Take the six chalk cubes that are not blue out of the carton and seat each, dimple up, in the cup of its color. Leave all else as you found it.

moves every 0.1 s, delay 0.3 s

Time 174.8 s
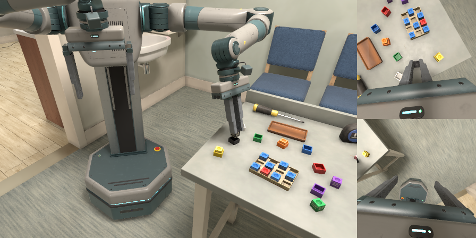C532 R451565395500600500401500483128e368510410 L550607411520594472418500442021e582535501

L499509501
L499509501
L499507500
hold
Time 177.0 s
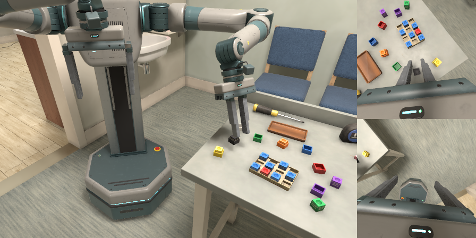C532 R451565395500600500401500483128e368510411 L553605402518590461411498455030e582535502

L516499450487518495500
L514502453487517495500
L512505459488515496500
L509508469490512497500
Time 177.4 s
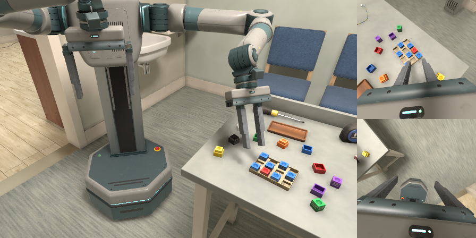C532 R451565395500600500401500483128e368510411 L558605385512583446403497474039e581536500

L506508480493508498500
L503507490
L500504496498502499500
L499501499
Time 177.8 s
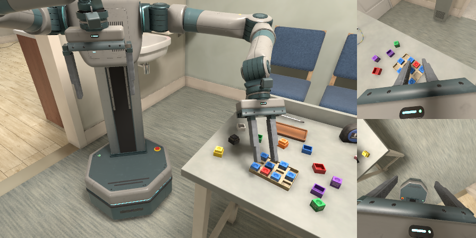C532 R451565395500600500401500483128e368510411 L563607371505576435400499491039e580540497

hold
hold
L499504501
L499508501e498501495
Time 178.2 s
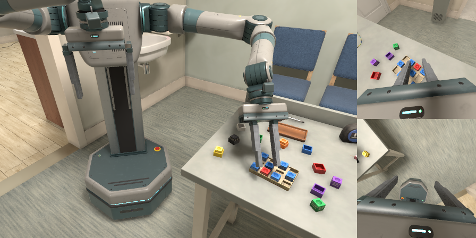C532 R451565395500600500401500483128e368510411 L563609370504574433400500494039e580541496

L498511501
L499510500
L499507501
hold
hold
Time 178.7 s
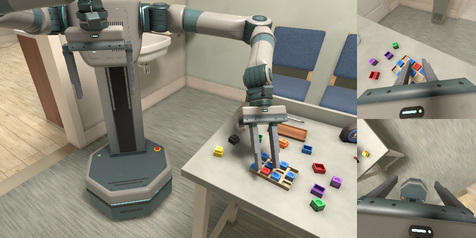C532 R451565395500600500401500483128e368510411 L563611369504574433400500494039e579542496

L499498501500500500487
hold
hold
hold
